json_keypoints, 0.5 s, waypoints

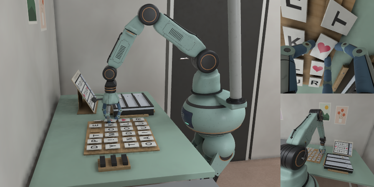R 470 -70 26, 0 0 -100, -35 -94 0, 44, tips 0 -38 147, 22 14 147, -21 14 147. Base. Camera 612 1329 541, -20 -94 -26, -98 21 0
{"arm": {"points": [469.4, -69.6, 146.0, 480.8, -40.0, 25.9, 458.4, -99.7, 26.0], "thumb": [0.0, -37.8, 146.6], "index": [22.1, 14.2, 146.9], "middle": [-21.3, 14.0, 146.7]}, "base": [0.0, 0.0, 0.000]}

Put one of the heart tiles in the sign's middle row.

{"arm": {"points": [454.6, -108.3, 215.8, 463.6, -85.5, 95.8, 446.3, -131.6, 95.8], "thumb": [0.0, -30.3, 144.9], "index": [22.6, 10.7, 146.2], "middle": [-20.4, 9.1, 145.8]}, "base": [0.2, -0.3, 0.000]}
